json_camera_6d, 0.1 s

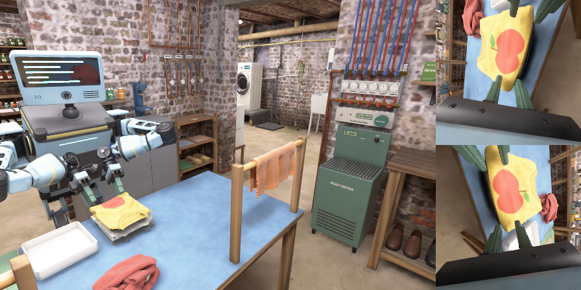R -536 239 1072, 60 78 -19, 50 -55 -67, 28. L -448 217 1154, 46 81 -35, -48 57 67, 28. Base. Camera 1478, 1 -95 -32
{"right": {"position": [-0.536, 0.239, 1.072], "rotation": [0.627, -0.306, 0.717, 0.500, -0.547, -0.671], "gripper": 0.028}, "left": {"position": [-0.448, 0.217, 1.154], "rotation": [-0.744, 0.140, -0.654, -0.481, 0.567, 0.669], "gripper": 0.028}, "base": [0.000, 0.000, 0.000]}

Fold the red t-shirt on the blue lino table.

{"right": {"position": [-0.536, 0.231, 1.069], "rotation": [0.631, -0.313, 0.710, 0.539, -0.482, -0.691], "gripper": 0.028}, "left": {"position": [-0.450, 0.205, 1.153], "rotation": [-0.738, 0.130, -0.662, -0.530, 0.495, 0.688], "gripper": 0.028}, "base": [0.000, 0.000, 0.000]}
